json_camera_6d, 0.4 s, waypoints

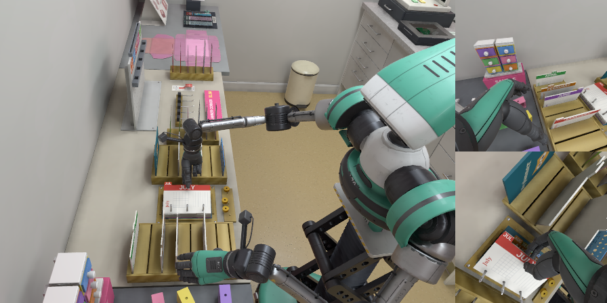R -147 121 1326, 2 100 -1, -16 2 99, 13, tips 15 34 124, 24 62 125, 6 61 126, -10 42 57, -22 40 54. L -65 279 940, -17 26 95, 98 -4 18, 96, tips 15 12 123, 21 -106 124, 4 -106 125, -13 -107 122, -28 -104 102. Base. Camera 1001, 9 -75 -65
{"right": {"position": [-0.147, 0.121, 1.326], "rotation": [-0.987, 0.021, -0.158, -0.158, 0.016, 0.987], "gripper": 0.013, "thumb": [0.015, 0.034, 0.124], "index": [0.024, 0.062, 0.125], "middle": [0.006, 0.061, 0.126], "ring": [-0.010, 0.042, 0.057], "little": [-0.022, 0.040, 0.054]}, "left": {"position": [-0.065, 0.279, 0.940], "rotation": [-0.082, -0.966, 0.246, 0.982, -0.037, 0.183], "gripper": 0.096, "thumb": [0.015, 0.012, 0.123], "index": [0.021, -0.106, 0.124], "middle": [0.004, -0.106, 0.125], "ring": [-0.013, -0.107, 0.122], "little": [-0.028, -0.104, 0.102]}, "base": [0.000, 0.000, 0.000]}

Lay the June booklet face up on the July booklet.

{"right": {"position": [-0.146, 0.102, 1.328], "rotation": [-0.941, 0.096, -0.326, -0.338, -0.180, 0.924], "gripper": 0.013, "thumb": [0.015, 0.032, 0.124], "index": [0.024, 0.060, 0.125], "middle": [0.006, 0.061, 0.126], "ring": [-0.010, 0.039, 0.064], "little": [-0.021, 0.039, 0.059]}, "left": {"position": [-0.065, 0.279, 0.940], "rotation": [-0.082, -0.966, 0.246, 0.982, -0.037, 0.183], "gripper": 0.096, "thumb": [0.015, 0.012, 0.123], "index": [0.021, -0.106, 0.124], "middle": [0.004, -0.106, 0.125], "ring": [-0.013, -0.107, 0.122], "little": [-0.028, -0.104, 0.102]}, "base": [0.000, 0.000, 0.000]}
